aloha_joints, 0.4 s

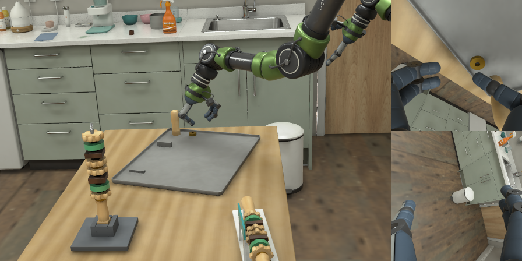R joints 6 -15 135 19 -97 30, 496 -231 240, 83 -12 -54, 38 -58 72, 126, tips 0 -75 146, 12 74 147, -12 74 147. L joints 2 22 67 -30 -72 -96, 654 264 43, 16 -18 -97, 24 96 -13, 44, tips 0 31 130, 12 -30 130, -12 -30 130. Torso joints 753. Base. Camera -695 1393 675, 72 -59 -35, -65 -76 -6
[0.028, 0.390, 1.167, -0.522, -1.262, -1.677, 0.35, 0.000, 0.031, 0.130, 0.012, -0.030, 0.130, -0.012, -0.030, 0.130, 0.098, -0.259, 2.356, 0.326, -1.696, 0.517, 1.00, 0.000, -0.075, 0.146, 0.012, 0.074, 0.147, -0.012, 0.074, 0.147, 0.753, 0.000, 0.000, 0.000]

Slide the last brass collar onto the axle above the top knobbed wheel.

[0.030, 0.392, 1.162, -0.522, -1.258, -1.677, 0.35, 0.000, 0.031, 0.130, 0.012, -0.030, 0.130, -0.012, -0.030, 0.130, 0.097, -0.259, 2.357, 0.326, -1.696, 0.518, 1.00, 0.000, -0.075, 0.146, 0.012, 0.074, 0.147, -0.012, 0.074, 0.147, 0.753, 0.000, 0.000, 0.000]
